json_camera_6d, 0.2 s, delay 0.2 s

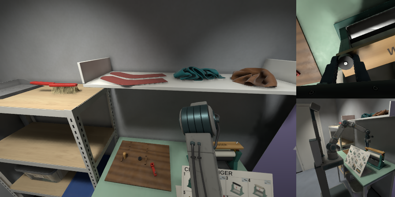R 340 294 736, 0 91 42, 96 12 -26, 28. Base. Camera 808, 0 -91 -42
{"arm": {"position": [0.340, 0.294, 0.736], "rotation": [0.287, -0.405, 0.868, 0.958, 0.118, -0.262], "gripper": 0.028}, "base": [0.000, 0.000, 0.000]}

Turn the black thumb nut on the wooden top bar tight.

{"arm": {"position": [0.339, 0.294, 0.736], "rotation": [0.289, -0.405, 0.868, 0.957, 0.118, -0.263], "gripper": 0.038}, "base": [0.000, 0.000, 0.000]}
